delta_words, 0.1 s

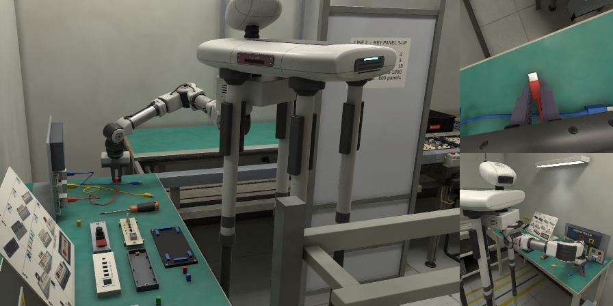R -452 662 1819, -6 95 30, 98 0 20, 14. Base. Camera 677, 1 28 96, 100 -3 0

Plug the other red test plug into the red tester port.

R up 2 tipaway 0 close 14 B500500500
